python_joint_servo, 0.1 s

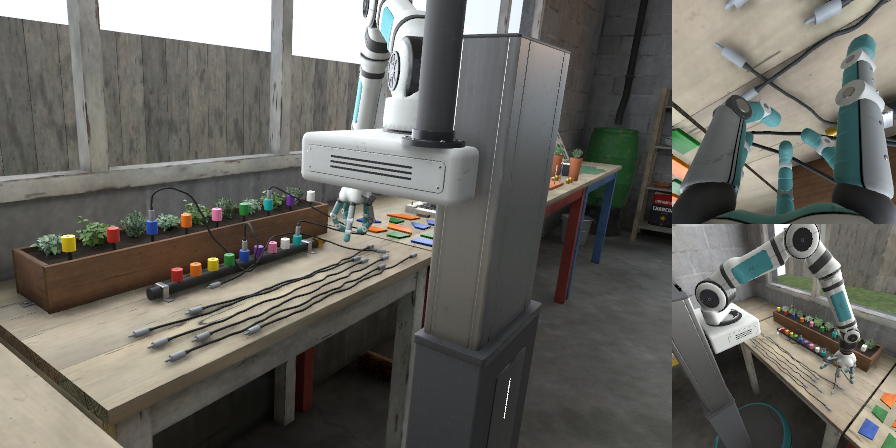R joints 43 57 97 1 25 -52, 458 -359 57, 2 -1 -100, 99 14 2, 36, tips 0 -19 137, 99 -32 141, 18 24 139, -15 24 138, -58 -8 156. Torso joints 871. Base. Camera -384 826 455, 59 -77 -25, -78 -62 5
arm.servo_j([0.744, 1.003, 1.686, 0.021, 0.430, -0.905])
arm.gripper.move(0.036)
arm.move_thumb(0.000, -0.019, 0.137)
arm.move_index(0.099, -0.032, 0.141)
arm.move_middle(0.018, 0.024, 0.139)
arm.move_ring(-0.015, 0.024, 0.138)
arm.move_little(-0.058, -0.008, 0.156)
torso.move(0.871)
base.move(0.000, 0.000, 0.000)

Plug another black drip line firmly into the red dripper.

arm.servo_j([0.747, 1.013, 1.673, 0.009, 0.443, -0.864])
arm.gripper.move(0.031)
arm.move_thumb(0.000, 0.023, 0.132)
arm.move_index(0.033, -0.007, 0.157)
arm.move_middle(0.015, 0.021, 0.155)
arm.move_ring(-0.013, 0.022, 0.155)
arm.move_little(-0.033, -0.004, 0.156)
base.move(0.000, 0.000, -0.001)
